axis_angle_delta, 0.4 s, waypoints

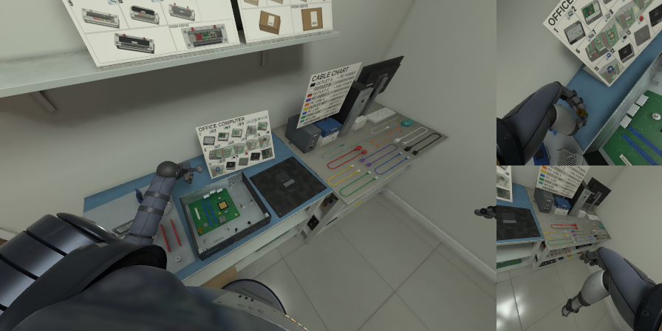R 409 -410 434, 0 0 -100, 100 0 0, 96, tips 15 -12 123, 21 106 124, 4 106 125, -13 107 122, -28 104 102. L 451 461 139, -1 1 -100, -87 -49 0, 10, tips 16 -34 123, 23 -59 125, 5 -60 124, -11 -43 55, -22 -42 51. Base. Camera 122 29 787, 60 24 -76, 37 -93 0

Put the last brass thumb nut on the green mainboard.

right position: 0.0 0.1 0.0
left position: 2.2 -9.5 -0.6; rotation: -0.02 -0.01 -1.00 32.7; gripper: 0.0; thumb: 0.2 -2.2 -0.8; index: -0.2 1.2 -0.4; middle: 0.0 1.3 -0.5; ring: 0.0 0.0 0.0; little: 0.1 0.1 0.1
base: 0.0 0.0 0.0
